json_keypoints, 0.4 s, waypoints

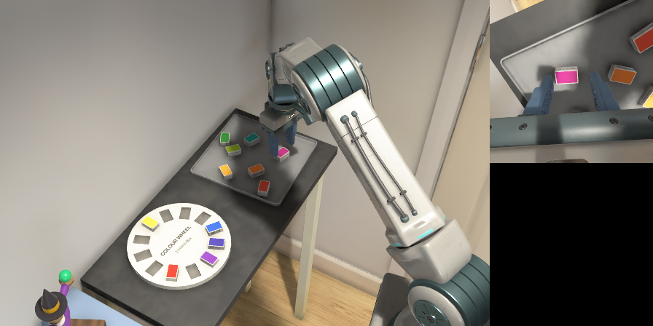R 472 -414 56, -1 -1 -100, 40 91 -1, 47. Base. Camera 170 610 1086, 25 -65 -72, -93 -36 0
{"arm": {"points": [473.7, -413.1, 175.8, 458.9, -444.3, 56.2, 485.8, -383.4, 55.5]}, "base": [0.0, 0.0, 0.000]}

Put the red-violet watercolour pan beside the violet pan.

{"arm": {"points": [472.6, -421.5, 173.7, 458.0, -453.2, 54.2, 485.0, -392.4, 53.2]}, "base": [-0.3, 0.0, 0.000]}
